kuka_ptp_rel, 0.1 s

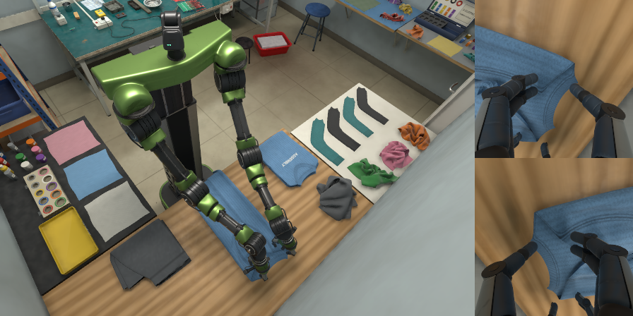R joints -12 38 52 -16 -53 -155, 745 -109 832, 0 0 -100, -99 14 0, 51, tips 0 -34 145, 12 33 146, -12 33 146. L joints -17 44 42 -23 -52 -143, 753 56 833, 0 1 -100, 98 20 0, 49, tips 0 34 145, 12 -32 147, -12 -33 147. Torso joints 621. Base. Camera 798 -390 2160, -38 39 -84, 63 77 7

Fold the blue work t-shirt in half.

R: PTP_REL {A1 -0.05, A2 0.06, A3 0.12, A4 -0.01, A5 -0.17, A6 0.01}
R: GRIP(50.4)
L: PTP_REL {A1 0.05, A2 -0.03, A3 0.18, A4 0.07, A5 -0.10, A6 -0.12}
L: GRIP(49.0)
SET_torso({t1 -4.0})
